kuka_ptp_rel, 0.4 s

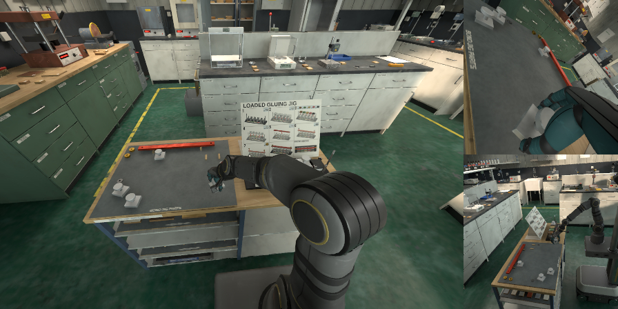R joints 10 8 29 120 16 17 -28, 463 170 80, 1 0 -100, 85 53 1, 45, tips 13 10 105, 17 67 106, 3 67 105. Torso joints 372. Base. Camera 23 150 632, 74 -8 -67, -10 -99 0

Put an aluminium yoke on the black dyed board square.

PTP_REL {A1 9.86, A2 -6.57, A3 -5.56, A4 0.71, A5 11.21, A6 8.99, A7 -14.44}
GRIP(30.0)
